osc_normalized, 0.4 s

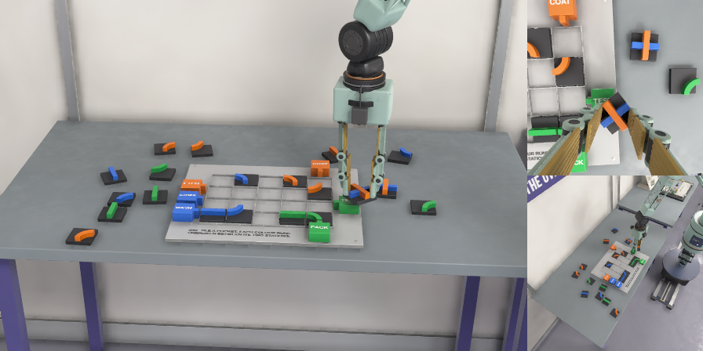R 553 -455 87, -2 1 -100, -98 18 2, 46. Base. Camera 645 1169 926, 7 -89 -45, -100 -8 0

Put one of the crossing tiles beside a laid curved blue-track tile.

[0.490, -0.138, 0.001, 0.002, 0.012, 0.440, 0.58, 0.000, 0.000, 0.000]
